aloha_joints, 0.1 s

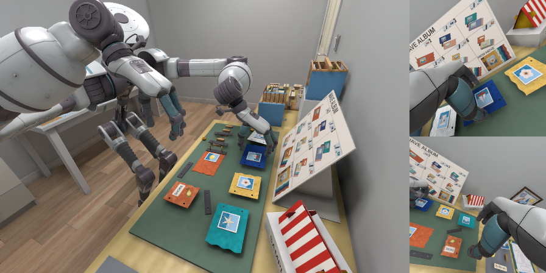R joints 130 63 -63 116 -105 93 -131, 704 -288 291, 0 0 -100, 100 1 0, 79, tips 21 8 153, 30 108 155, 6 108 155. L joints 125 31 -88 101 53 -87 85, 828 29 64, 0 0 -100, -97 -24 0, 77, tips 21 -9 154, 30 -107 155, 6 -106 155. Torso joints 274. Camera 1048 -542 506, -54 65 -53, 80 60 -7
[2.188, 0.541, -1.539, 1.771, 0.917, -1.527, 1.477, 0.65, 0.021, -0.009, 0.154, 0.030, -0.107, 0.155, 0.006, -0.106, 0.155, 2.266, 1.095, -1.103, 2.022, -1.825, 1.621, -2.290, 0.66, 0.021, 0.008, 0.153, 0.030, 0.108, 0.155, 0.006, 0.108, 0.155, 0.274]

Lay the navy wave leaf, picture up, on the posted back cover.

[2.179, 0.537, -1.554, 1.764, 0.902, -1.510, 1.486, 0.65, 0.021, -0.009, 0.154, 0.030, -0.107, 0.155, 0.006, -0.107, 0.155, 2.267, 1.095, -1.103, 2.023, -1.824, 1.621, -2.289, 0.66, 0.022, 0.008, 0.153, 0.030, 0.108, 0.155, 0.006, 0.108, 0.154, 0.274]
